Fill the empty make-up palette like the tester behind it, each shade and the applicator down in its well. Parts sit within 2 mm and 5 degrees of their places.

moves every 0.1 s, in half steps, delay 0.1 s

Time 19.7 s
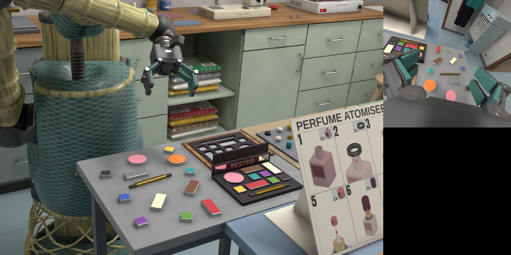C525 R493610543520552417405489471112e385544528

hold
B500500505
B500500517
B500500532
R502500502 B500500547
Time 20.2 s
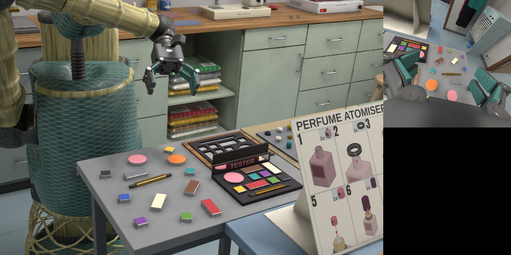C525 R495610546523552417406489468112e387544527

B500500559
B500500568
B500500571
B500500569
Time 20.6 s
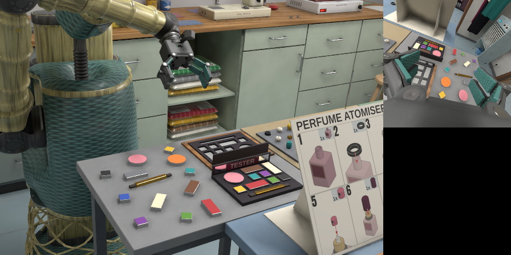C525 R505610562537552423413489451112e401544524

B500500563
B500500555
R500500500 B500500542
B500500526
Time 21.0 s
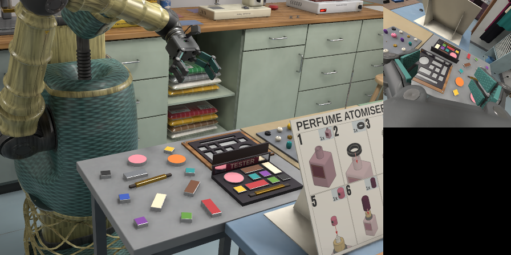C525 R513610578550551431423489437112e418544523

B500500510
R498500498
hold
hold
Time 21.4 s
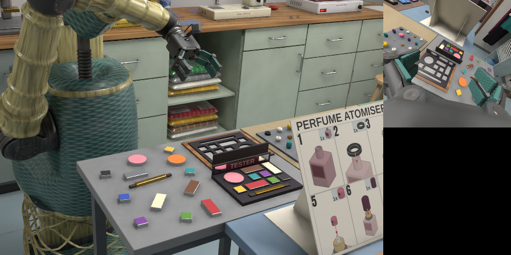C525 R513610581552551432425489434112e422544523

R502500500
hold
hold
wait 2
R497500494
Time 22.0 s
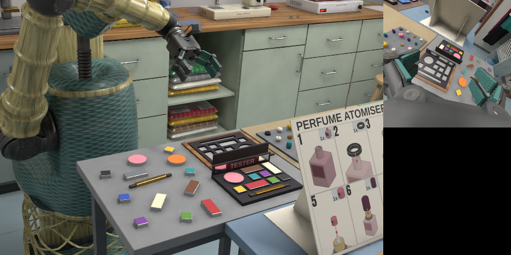C525 R514610581552552432425489434112e422544523

R490502485504504500500
R480504470506508499500
R473506457508512501500
R463508444512514501500e469512447
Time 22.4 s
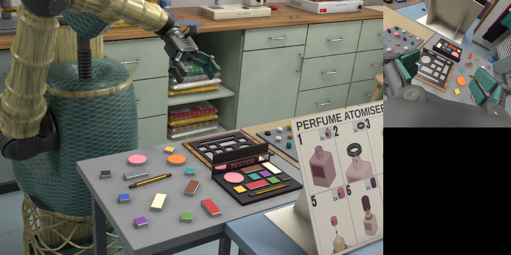C525 R511611577550553432423491437112e420544520

R454512435514516500500e464518436
R447518426514520502500e458520433
R440522423517524504500e451522431
R434526421517524504500e449526428
